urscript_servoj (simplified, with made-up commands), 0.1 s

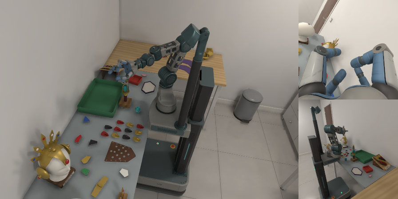R joints 79 -114 -28 138 -16 -15 88, 399 161 1248, 64 77 -7, 77 -64 -6, 63, tips 0 -41 157, 21 0 125, 0 41 157, -21 0 125. Torso joints 572. Base. Camera 62 1210 2034, 8 -75 -66, -98 -17 8
servoj([1.3821, -1.9854, -0.4823, 2.4107, -0.2859, -0.2690, 1.5325])
rq_move(155)
set_thumb([0.000, -0.041, 0.157])
set_index([0.021, 0.000, 0.125])
set_middle([0.000, 0.041, 0.157])
set_ring([-0.021, 0.000, 0.125])
set_torso([0.572])
set_base([0.000, 0.000, 0.0000])

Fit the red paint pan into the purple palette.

servoj([1.3710, -1.9730, -0.4669, 2.3963, -0.2854, -0.1905, 1.5092])
set_index([0.021, 0.000, 0.124])
